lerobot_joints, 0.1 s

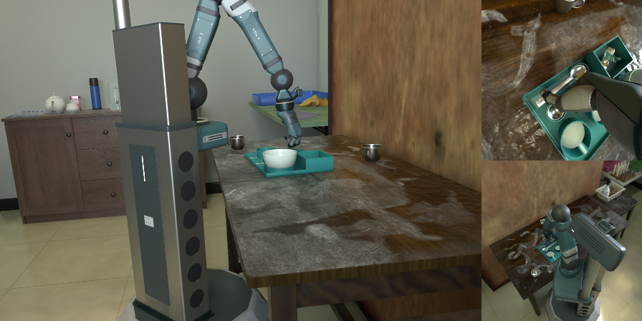R joints 51 13 139 23 62, 295 -233 37, 28 50 -82, -28 -78 -56, 0, tips 58 48 114, 20 49 122, 5 41 64. Torso joints 510. Base. Camera -892 -1047 315, 73 64 -22, 65 -76 -5
{"j1.pos": 51.1, "j2.pos": 12.5, "j3.pos": 139.4, "j4.pos": 22.8, "j5.pos": 61.9, "grip.pos": 0, "thumb_x.pos": 58.3, "thumb_y.pos": 47.7, "thumb_z.pos": 113.7, "index_x.pos": 19.9, "index_y.pos": 48.9, "index_z.pos": 121.8, "middle_x.pos": 5.3, "middle_y.pos": 40.5, "middle_z.pos": 64.1, "t1.pos": 510.0, "forward.pos": 0.0, "left.pos": 0.0, "turn_left.pos": 0.0}

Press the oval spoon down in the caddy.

{"j1.pos": 48.8, "j2.pos": 13.0, "j3.pos": 140.1, "j4.pos": 15.8, "j5.pos": 51.4, "grip.pos": 0, "thumb_x.pos": 57.9, "thumb_y.pos": 47.6, "thumb_z.pos": 113.9, "index_x.pos": 19.9, "index_y.pos": 49.2, "index_z.pos": 121.9, "middle_x.pos": 5.3, "middle_y.pos": 40.6, "middle_z.pos": 64.2, "t1.pos": 510.0, "forward.pos": -0.3, "left.pos": 0.0, "turn_left.pos": 0.0}
